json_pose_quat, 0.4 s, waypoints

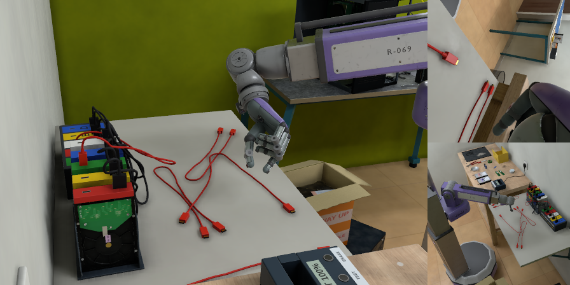R 466 -214 132, 71 37 -60, -58 79 -20, 5, tips 15 31 122, 15 64 122, 6 36 87, -9 32 78, -18 33 70. Base. Camera 1056 456 604, -52 -74 -43, -82 57 2
{"arm": {"position": [0.466, -0.214, 0.132], "rotation": [0.444, -0.320, 0.835, 0.053], "gripper": 0.005, "thumb": [0.015, 0.031, 0.122], "index": [0.015, 0.064, 0.122], "middle": [0.006, 0.036, 0.087], "ring": [-0.009, 0.032, 0.078], "little": [-0.018, 0.033, 0.070]}, "base": [0.000, 0.000, 0.000]}

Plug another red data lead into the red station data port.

{"arm": {"position": [0.470, -0.217, 0.130], "rotation": [0.443, -0.318, 0.836, 0.057], "gripper": 0.004, "ring": [-0.009, 0.031, 0.077], "little": [-0.018, 0.033, 0.071]}, "base": [0.071, -0.052, 0.001]}
